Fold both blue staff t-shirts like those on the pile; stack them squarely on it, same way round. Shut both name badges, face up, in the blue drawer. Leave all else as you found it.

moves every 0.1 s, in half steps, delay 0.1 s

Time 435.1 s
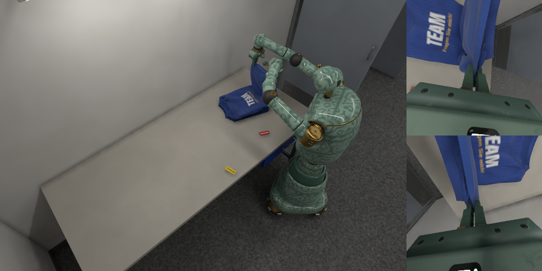C550 R589811679493600505416496447005e656779648 L616811634510591539586472544007e593768542

R474526488502504504500 L467526483488500506500
R477526488502502504500 L469526485489500504500
R477526488502502504500 L469526485488502506500
R475526487502504504500 L470526483490502507500
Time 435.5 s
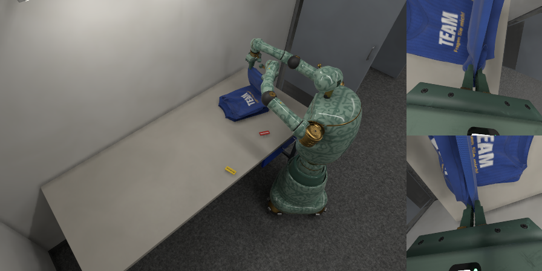C550 R583817676490599507414495449005e653782645 L609817630507595531587479545007e592770542

R475526487502504504500 L470528483490500507500
R477526488502502504500 L469528485488500506500
R476526489502502504500 L471528486488502506500
R476528489500504503500 L471526486488502506500
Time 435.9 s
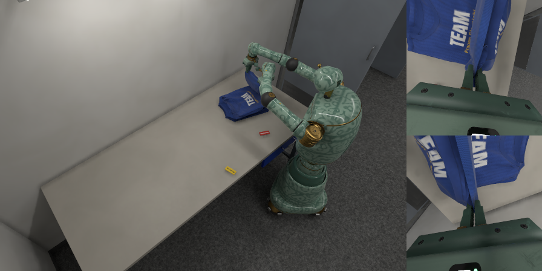C550 R577823674488599508413493451005e650784643 L602823627502597523588487545007e591772543

R475528487502504504500 L469526485489502504500
R475528487502502507500 L470528483492502504500
R477528488502502507500 L470528483495502504500e490508493
R476528489502502507500 L471528486496502502500
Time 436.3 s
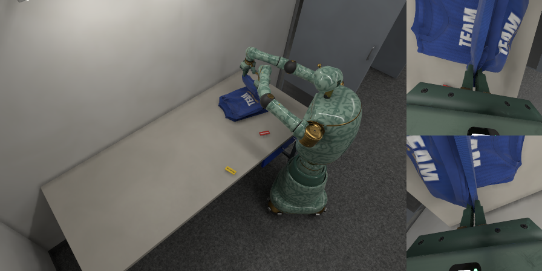C550 R572830671484598510412491453005e647787640 L595829624500599517589492545007e590775542

R474528488502502507500 L471528486496502502500
R475528487502502507500 L471530486496502502500
R477528488502502507500 L469528485496502502500
R476528489501502508500 L471528486496502502500
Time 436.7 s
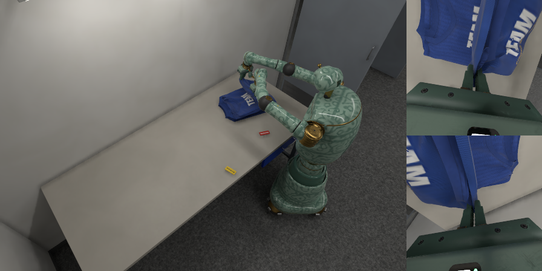C550 R566836669480597511412487454005e645790637 L589836621500599514590494543007e588779541

R474526488503502510500 L471528486496502502500
R477526488504502508500 L472526487496502502500
R477526488502502507500 L472526487496502502500
R476524489501500508500 L472524487
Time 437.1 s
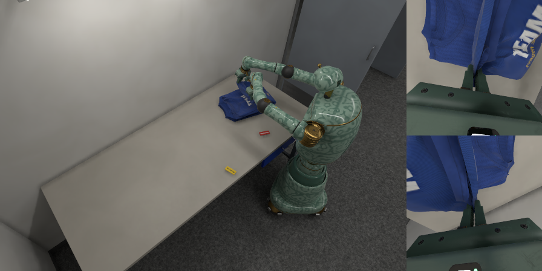C550 R561842667474596514412483455005e643793634 L582842619499599511591496542007e587783540

R476524489503500510500 L474524485499502502500
R477522488504500511500 L474522488
R477522488504500511500 L476522489499500502500
R477520491503500510500 L477522488496500502500
